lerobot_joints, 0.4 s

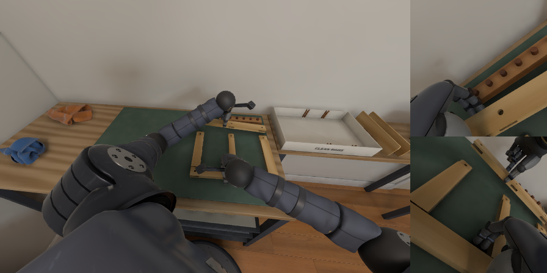R joints 65 -5 -94 100 31 -78 68, 375 206 25, 0 0 -100, 77 64 0, 57, tips 15 10 124, 24 82 126, 7 82 125, -10 40 66, -22 39 59. L joints 32 40 -21 101 18 -96 56, 577 380 62, 0 -1 -100, -77 -64 1, 33, tips 15 -24 124, 23 -71 126, 6 -72 125, -10 -43 56, -22 -42 50. Torso joints 650. Base. Camera 108 56 561, 49 48 -73, 70 -71 0
{"right_j1.pos": 65.2, "right_j2.pos": -4.8, "right_j3.pos": -93.6, "right_j4.pos": 100.1, "right_j5.pos": 31.3, "right_j6.pos": -77.7, "right_j7.pos": 68.1, "right_grip.pos": 59, "right_thumb_x.pos": 14.6, "right_thumb_y.pos": 10.5, "right_thumb_z.pos": 124.3, "right_index_x.pos": 23.9, "right_index_y.pos": 82.4, "right_index_z.pos": 125.6, "right_middle_x.pos": 6.8, "right_middle_y.pos": 82.5, "right_middle_z.pos": 125.2, "right_ring_x.pos": -9.8, "right_ring_y.pos": 40.2, "right_ring_z.pos": 65.7, "right_little_x.pos": -21.6, "right_little_y.pos": 38.8, "right_little_z.pos": 59.4, "left_j1.pos": 31.8, "left_j2.pos": 40.5, "left_j3.pos": -20.9, "left_j4.pos": 100.7, "left_j5.pos": 17.6, "left_j6.pos": -95.6, "left_j7.pos": 56.3, "left_grip.pos": 34, "left_thumb_x.pos": 15.1, "left_thumb_y.pos": -23.6, "left_thumb_z.pos": 124.1, "left_index_x.pos": 23.4, "left_index_y.pos": -71.4, "left_index_z.pos": 125.5, "left_middle_x.pos": 5.9, "left_middle_y.pos": -71.5, "left_middle_z.pos": 125.1, "left_ring_x.pos": -10.0, "left_ring_y.pos": -43.2, "left_ring_z.pos": 55.8, "left_little_x.pos": -21.7, "left_little_y.pos": -41.7, "left_little_z.pos": 50.5, "t1.pos": 650.1, "forward.pos": 0.0, "left.pos": 0.0, "turn_left.pos": 0.0}

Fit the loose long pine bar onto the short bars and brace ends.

{"right_j1.pos": 65.2, "right_j2.pos": -4.8, "right_j3.pos": -93.6, "right_j4.pos": 100.1, "right_j5.pos": 31.3, "right_j6.pos": -77.7, "right_j7.pos": 68.1, "right_grip.pos": 59, "right_thumb_x.pos": 14.7, "right_thumb_y.pos": 10.6, "right_thumb_z.pos": 124.3, "right_index_x.pos": 23.9, "right_index_y.pos": 82.3, "right_index_z.pos": 125.6, "right_middle_x.pos": 6.7, "right_middle_y.pos": 82.5, "right_middle_z.pos": 125.2, "right_ring_x.pos": -9.8, "right_ring_y.pos": 40.3, "right_ring_z.pos": 65.3, "right_little_x.pos": -21.1, "right_little_y.pos": 38.9, "right_little_z.pos": 58.7, "left_j1.pos": 28.3, "left_j2.pos": 39.5, "left_j3.pos": -21.6, "left_j4.pos": 98.5, "left_j5.pos": 15.3, "left_j6.pos": -90.5, "left_j7.pos": 57.6, "left_grip.pos": 19, "left_thumb_x.pos": 16.3, "left_thumb_y.pos": -44.3, "left_thumb_z.pos": 118.1, "left_index_x.pos": 22.4, "left_index_y.pos": -60.0, "left_index_z.pos": 122.1, "left_middle_x.pos": 6.1, "left_middle_y.pos": -63.2, "left_middle_z.pos": 122.7, "left_ring_x.pos": -10.1, "left_ring_y.pos": -43.5, "left_ring_z.pos": 55.6, "left_little_x.pos": -20.9, "left_little_y.pos": -40.9, "left_little_z.pos": 51.1, "t1.pos": 650.1, "forward.pos": 0.0, "left.pos": 0.0, "turn_left.pos": 0.0}
